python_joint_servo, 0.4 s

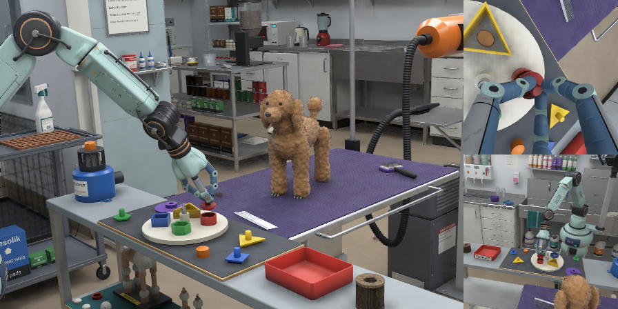R joints 14 29 100 42 22 -3, 598 -99 106, 48 10 -87, 62 -75 25, 11, tips 0 -16 146, 8 5 143, -13 8 147. Torso joints 285. Base. Camera 40 -1560 597, 39 89 -24, 91 -41 -5
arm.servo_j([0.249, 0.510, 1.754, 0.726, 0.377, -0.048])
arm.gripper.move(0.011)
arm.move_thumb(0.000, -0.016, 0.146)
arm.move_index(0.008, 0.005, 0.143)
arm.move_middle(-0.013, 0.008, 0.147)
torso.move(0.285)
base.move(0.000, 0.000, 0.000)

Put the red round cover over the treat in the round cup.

arm.servo_j([0.248, 0.552, 1.763, 0.819, 0.340, -0.145])
arm.gripper.move(0.000)
arm.move_thumb(0.000, -0.010, 0.144)
arm.move_middle(-0.009, 0.001, 0.144)
